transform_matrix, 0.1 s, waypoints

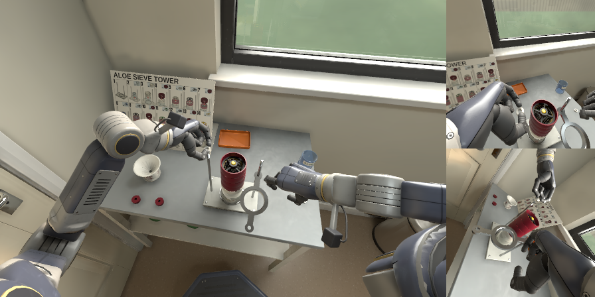R 336 -189 176, 22 2 -98, 62 77 16, 19, tips 17 23 106, 17 70 108, 6 44 74, -10 40 66, -21 39 59. L 439 2 258, -15 -55 -82, -97 26 0, 4, tips 18 -33 106, 19 -60 108, 7 -44 68, -10 -41 60, -21 -41 54. Base. Head -5 52. Camera 108 -7 683, 62 -5 -78, -9 -100 0
right matrix: -0.756 0.617 0.216 0.336 0.636 0.771 0.024 -0.189 -0.152 0.156 -0.976 0.176; gripper: 0.019; thumb: 0.017 0.023 0.106; index: 0.017 0.070 0.108; middle: 0.006 0.044 0.074; ring: -0.010 0.040 0.066; little: -0.021 0.039 0.059
left matrix: -0.213 -0.965 -0.151 0.439 -0.790 0.261 -0.554 0.002 0.574 0.001 -0.819 0.258; gripper: 0.004; thumb: 0.018 -0.033 0.106; index: 0.019 -0.060 0.108; middle: 0.007 -0.044 0.068; ring: -0.010 -0.041 0.060; little: -0.021 -0.041 0.054
base: 0.000 0.000 0.000
head: -0.089 0.900

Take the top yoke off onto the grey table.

right matrix: -0.840 0.462 0.284 0.331 0.469 0.882 -0.048 -0.159 -0.272 0.093 -0.958 0.182; thumb: 0.017 0.024 0.106; index: 0.018 0.071 0.108; middle: 0.006 0.044 0.075
left matrix: -0.220 -0.964 -0.148 0.440 -0.790 0.265 -0.552 0.002 0.572 -0.004 -0.821 0.258; gripper: 0.003; thumb: 0.018 -0.034 0.105; index: 0.018 -0.058 0.107; middle: 0.007 -0.044 0.067
head: -0.083 0.901
